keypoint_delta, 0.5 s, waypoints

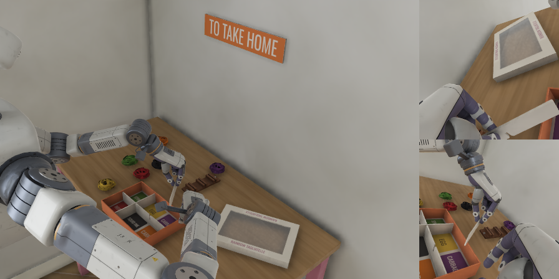R -56 776 859, -28 90 33, 9 -31 95, 6, tips 15 32 125, 15 62 125, 7 43 74, -10 40 66, -22 39 59. L -91 808 1060, 7 100 -1, -100 7 1, 0, tips 15 -39 124, 17 -53 126, 7 -44 64, -10 -42 58, -22 -41 53. Base. Camera 905, 2 51 86, 100 -3 0

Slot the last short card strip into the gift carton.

R500500500501499504500501496t500500500i499500500m500500500r500500500l500500500 L443506416497499501492500482t501493498i501507497m500500500r500501501l500500500 B500500500
